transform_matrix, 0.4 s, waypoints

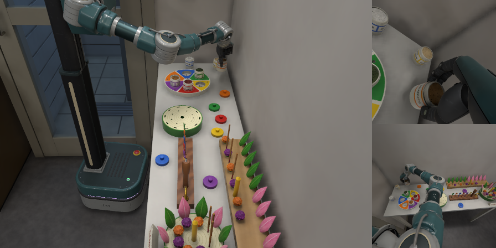R 609 143 116, 12 -1 -99, 5 100 0, 42, tips 15 17 124, 24 73 125, 6 74 126, -10 42 56, -22 41 51. Base. Camera 560 -1229 841, -7 76 -64, 99 10 2
matrix: -0.992 0.053 0.116 0.609 0.052 0.999 -0.009 0.143 -0.117 -0.003 -0.993 0.116; gripper: 0.042; thumb: 0.015 0.017 0.124; index: 0.024 0.073 0.125; middle: 0.006 0.074 0.126; ring: -0.010 0.042 0.056; little: -0.022 0.041 0.051
base: 0.000 0.000 0.000

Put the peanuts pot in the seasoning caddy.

matrix: -0.954 0.276 0.120 0.462 0.273 0.961 -0.038 0.124 -0.126 -0.003 -0.992 0.129; gripper: 0.028; thumb: 0.016 0.035 0.121; index: 0.023 0.064 0.124; middle: 0.006 0.065 0.123; ring: -0.010 0.041 0.056; little: -0.021 0.041 0.052
